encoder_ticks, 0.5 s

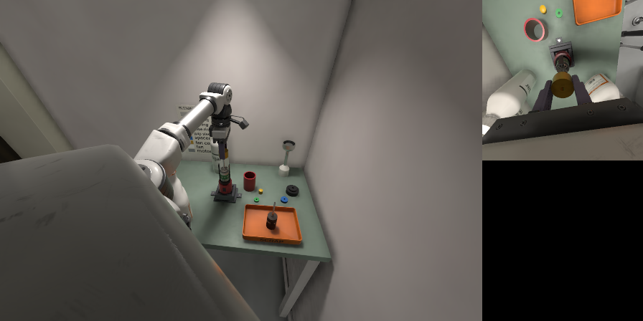R joints -94 108 81 70 77 104 71, 557 505 1134, -1 1 -100, -75 -66 0, 37. Torso joints 669. Base. Head 46 35. Camera 231 63 1478, 57 59 -57, 72 -69 0
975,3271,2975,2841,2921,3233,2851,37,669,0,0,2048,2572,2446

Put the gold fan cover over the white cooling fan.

954,3222,3003,2899,2950,3181,2828,31,669,0,0,2048,2572,2446
